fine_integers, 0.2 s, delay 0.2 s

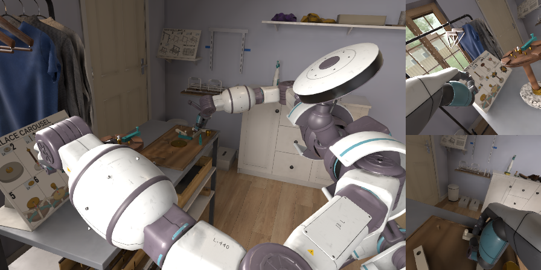R 562 -803 831, 33 -12 -94, -36 -93 -1, 1, tips 26 42 133, 27 71 136, 9 55 79. L 911 202 1065, 24 -23 -94, -66 67 -33, 0, tips 45 -96 117, 40 -136 150, 7 -49 81. Base. Camera 538 865 1469, 0 -93 -37, -100 -1 4
56241,-80297,83096,29831,-5546,5428,94,2576,4173,13252,2702,7082,13559,889,5532,7878,91129,20186,106459,-11266,27491,-4698,0,4466,-9622,11712,4028,-13617,14956,742,-4949,8073,0,0,0

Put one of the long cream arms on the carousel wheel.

56540,-80069,82702,29861,-5509,5398,355,2638,3905,13285,2707,7194,13561,889,5427,7879,91186,20132,106418,-11266,27496,-4693,0,4464,-9595,11694,4024,-13635,14950,745,-4951,8063,3,3,2
